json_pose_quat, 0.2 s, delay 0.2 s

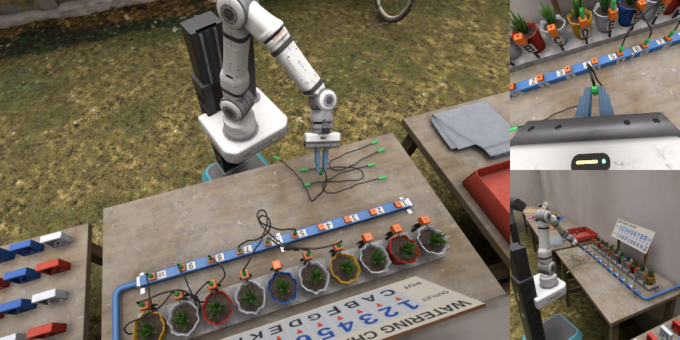R 501 63 169, 59 -40 -70, -55 -84 1, 11. Base. Camera 802 -364 969, -45 26 -85, 56 83 -5
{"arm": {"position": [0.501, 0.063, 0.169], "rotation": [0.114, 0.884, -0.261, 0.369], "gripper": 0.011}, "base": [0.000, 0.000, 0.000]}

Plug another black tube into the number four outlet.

{"arm": {"position": [0.596, -0.003, 0.144], "rotation": [0.115, 0.883, -0.262, 0.372], "gripper": 0.000}}
